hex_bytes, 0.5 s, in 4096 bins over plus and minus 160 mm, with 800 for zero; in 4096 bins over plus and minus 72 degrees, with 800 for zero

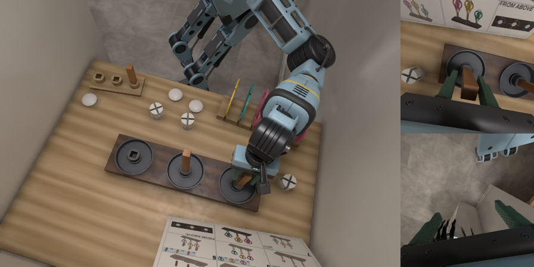R -290 435 1153, 0 100 0, 41 0 -91, 110. L 173 699 157, -6 98 -20, -97 0 25, 40. Base. Camera 834, 6 92 38, 100 -7 0

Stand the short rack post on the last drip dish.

8008008008008008000007F095D4547F97D87F0944800800800
